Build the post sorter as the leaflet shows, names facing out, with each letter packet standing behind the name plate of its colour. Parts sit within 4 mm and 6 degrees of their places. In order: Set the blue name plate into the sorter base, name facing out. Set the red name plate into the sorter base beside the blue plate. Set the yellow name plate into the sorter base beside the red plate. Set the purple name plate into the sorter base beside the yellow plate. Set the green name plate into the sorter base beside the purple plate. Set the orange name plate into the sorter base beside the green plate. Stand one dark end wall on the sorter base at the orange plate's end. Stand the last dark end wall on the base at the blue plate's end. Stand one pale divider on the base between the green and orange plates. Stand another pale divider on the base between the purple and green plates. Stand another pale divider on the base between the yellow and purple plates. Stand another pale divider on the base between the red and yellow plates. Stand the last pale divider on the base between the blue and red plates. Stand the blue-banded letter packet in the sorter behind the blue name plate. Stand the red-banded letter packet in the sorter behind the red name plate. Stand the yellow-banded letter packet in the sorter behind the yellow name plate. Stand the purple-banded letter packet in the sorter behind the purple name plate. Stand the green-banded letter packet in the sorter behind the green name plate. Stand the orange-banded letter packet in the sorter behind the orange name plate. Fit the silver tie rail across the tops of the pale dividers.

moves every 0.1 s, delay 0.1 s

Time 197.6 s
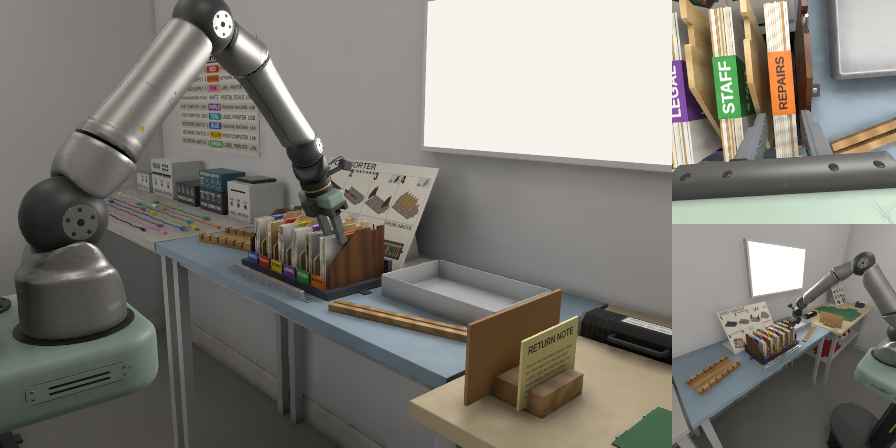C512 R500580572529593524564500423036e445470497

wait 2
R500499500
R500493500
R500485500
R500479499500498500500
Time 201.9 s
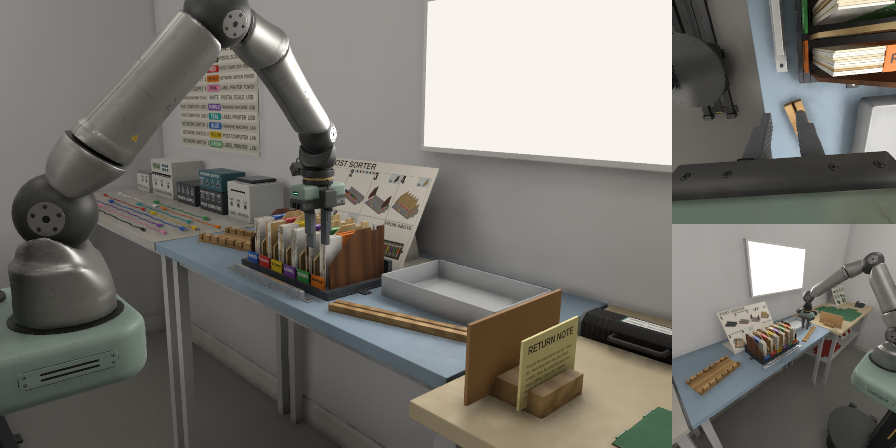C512 R488576548500600500578500563026e453469480

B497562500
B498563499
B498560499
B498555500
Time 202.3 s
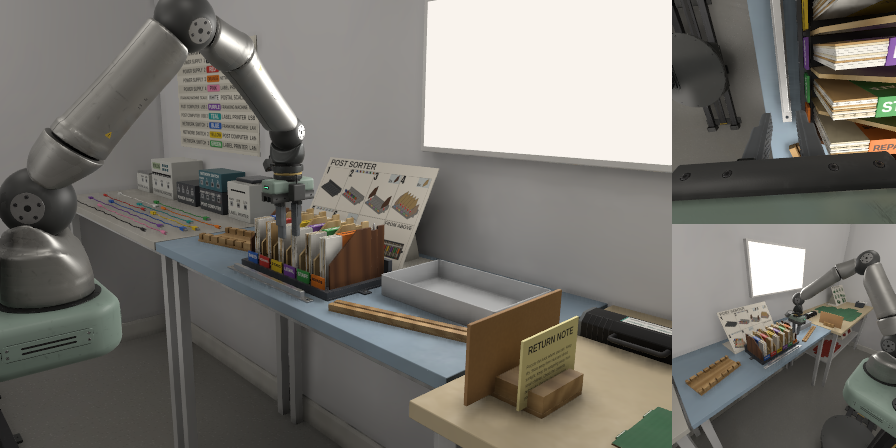C512 R471576569500600500578500563026e436469501

B498549500
B498541499
B499530499
B500519500
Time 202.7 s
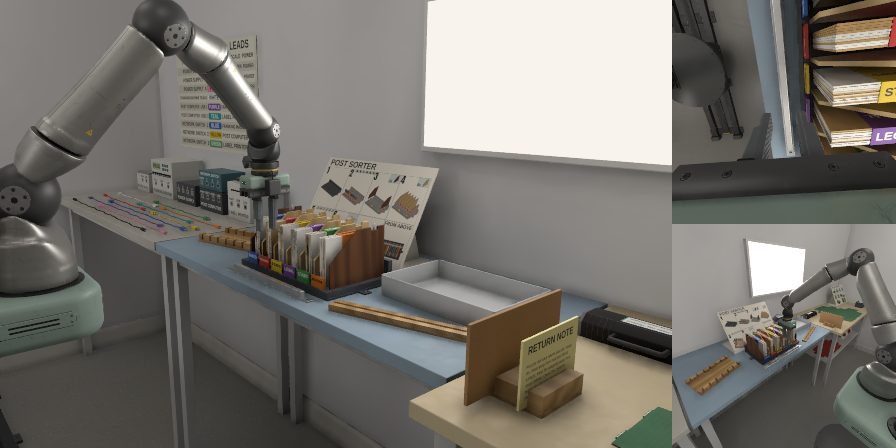C512 R456576586500600500578500563026e421469519

hold
hold
hold
hold
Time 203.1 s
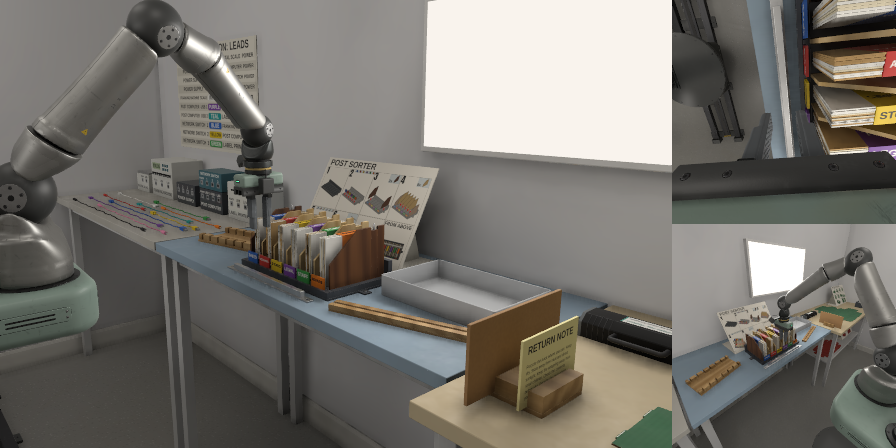C512 R454576590500600500578500563026e418469522

hold
hold
R500511500
R500523501501500499500
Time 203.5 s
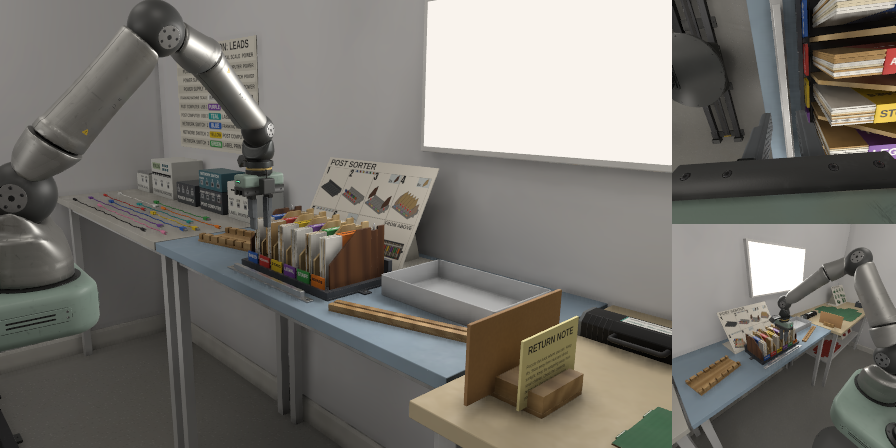C512 R454576590500600500578500563026e419469522

R500536501502499498500
R499545501502499497500
R499549501502500498500
R500546501
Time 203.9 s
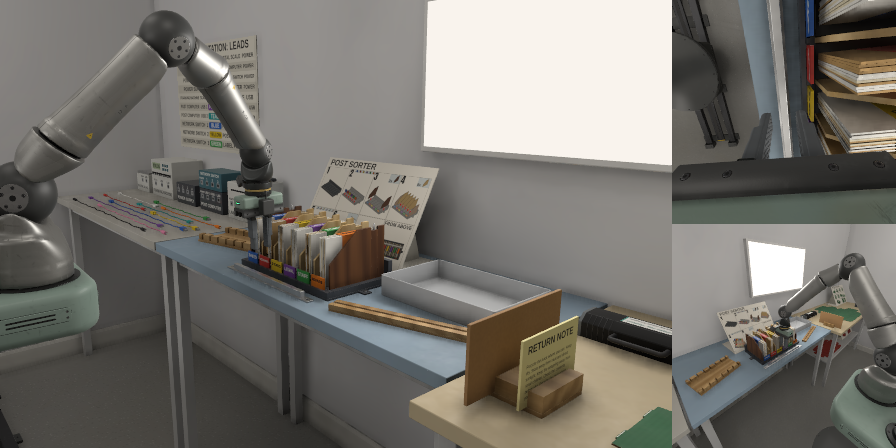C512 R454592590502600502577497563026e423474526

R500535500501500499500
R500523500
R499512500
R500505500
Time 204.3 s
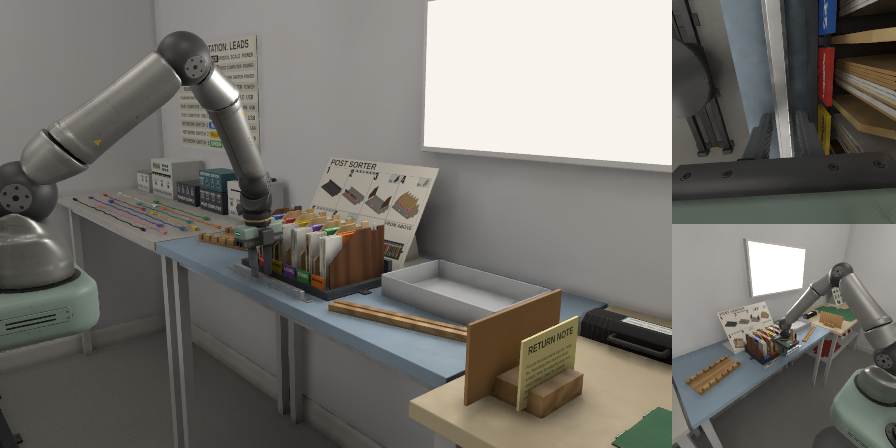C512 R453608591503600504577495563026e428482532

hold
hold
R501500500500500500474
hold
